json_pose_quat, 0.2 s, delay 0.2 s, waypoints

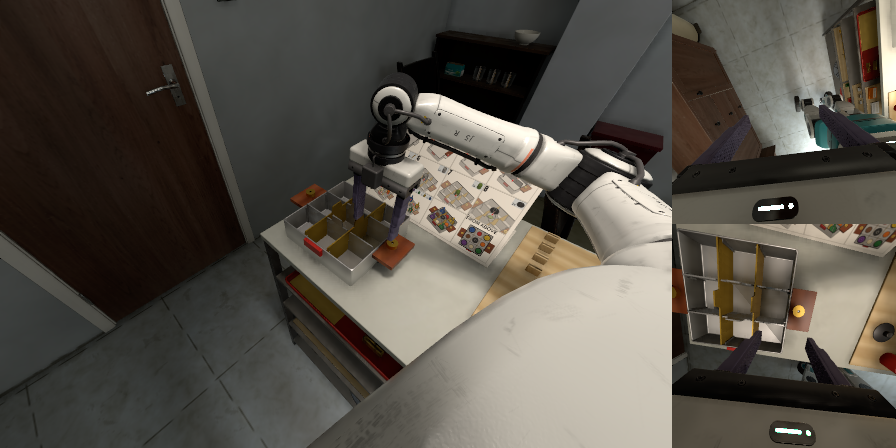R 433 -352 164, 1 0 -100, -98 -21 -1, 82. L 301 322 496, 0 0 -100, 0 -100 0, 128. Base. Head -34 45. Camera 137 -46 573, 59 -40 -70, -57 -82 0
{"right": {"position": [0.433, -0.352, 0.164], "rotation": [0.004, -0.778, 0.628, -0.004], "gripper": 0.082}, "left": {"position": [0.301, 0.322, 0.496], "rotation": [0.001, 1.000, 0.001, 0.000], "gripper": 0.128}, "base": [0.000, 0.000, 0.000], "head": [-0.602, 0.781]}

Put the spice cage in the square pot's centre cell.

{"right": {"position": [0.402, -0.349, 0.169], "rotation": [0.000, -0.778, 0.629, 0.000]}, "left": {"rotation": [0.000, 1.000, 0.001, 0.000]}, "head": [-0.585, 0.778]}
